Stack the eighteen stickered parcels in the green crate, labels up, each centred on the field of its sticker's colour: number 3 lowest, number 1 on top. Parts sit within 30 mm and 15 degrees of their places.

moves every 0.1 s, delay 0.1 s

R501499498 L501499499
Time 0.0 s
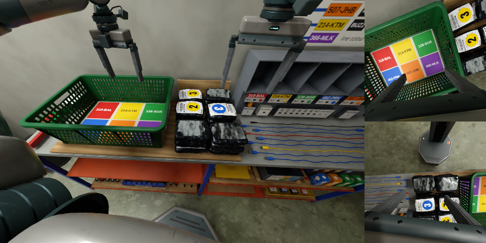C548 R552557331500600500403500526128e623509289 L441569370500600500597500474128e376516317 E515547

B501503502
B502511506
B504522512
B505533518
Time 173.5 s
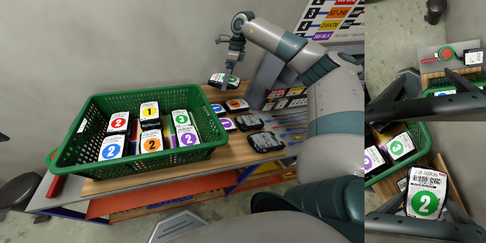C546 R558589399501600500548500587118e613544339 L367581284500600500480500598128e337536208 E482546

R446498481500523500500e475492513
R446497480500524501500e475487512
R446498481500524501500e473486512
R446499481500524501500e470490513
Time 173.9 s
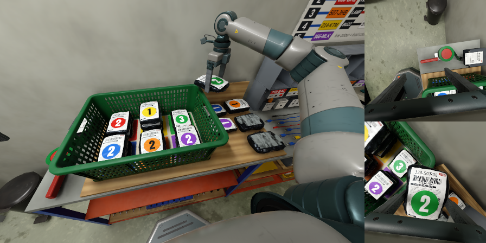C546 R539589393501600500571500571118e605541343 L367581284500600500480500598128e337536208 E482546

R446498481500523500500
R446498481500523500500
R446498481500523500500
R446498481500523501500
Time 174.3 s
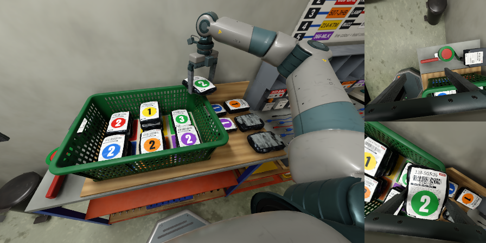C546 R521589387501600500587499549118e594538347 L367581284500600500480500598128e338536208 E482546

R447505481500523501500
R450516482501522501500
R459532485500518500500
R473548490500512500500
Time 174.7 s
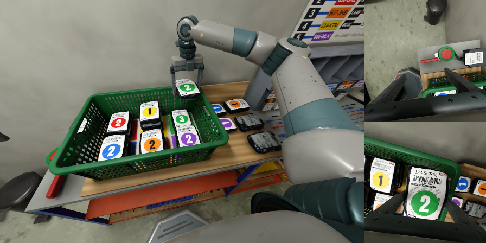C546 R504594381501600500597499525118e582539351 L367581284500600500480500598128e338536208 E482546

R487559494500506501500e493528505
R497565497
R501554499
R502533499
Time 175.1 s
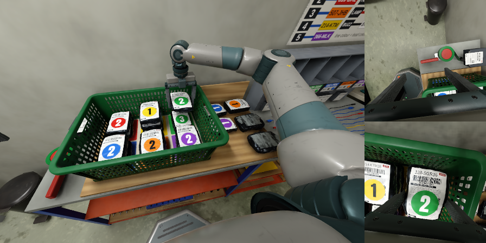C546 R500614380500600499598500520118e581549352 L368581284500600500480500598128e338536208 E482546

hold
hold
hold
hold
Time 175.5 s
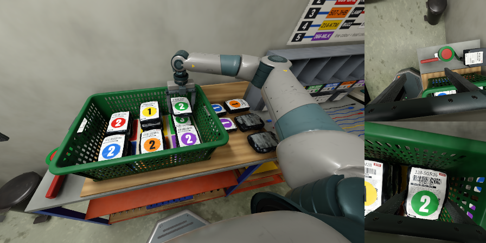C546 R500618380500600500598500520118e581551353 L367581284500600500480500598128e338536208 E482546

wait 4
R502498499
hold
hold
R501511499
R501524499
